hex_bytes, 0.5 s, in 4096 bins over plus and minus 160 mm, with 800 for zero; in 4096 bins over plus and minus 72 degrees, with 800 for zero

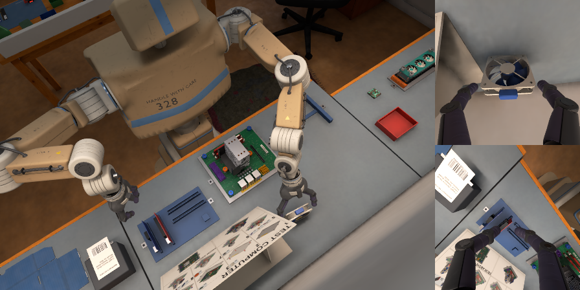R -343 875 255, 0 100 0, 20 0 98, 24, tips 0 -21 146, 0 20 147. L 189 979 255, 21 88 -42, 90 0 44, 108, tips 0 63 146, 0 -62 147. Base. Camera 1866, -7 88 47, 100 8 0

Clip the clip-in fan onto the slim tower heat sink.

800800800800800800CF280080080080080080080080080080080080040E8007EE80180088C800800800800
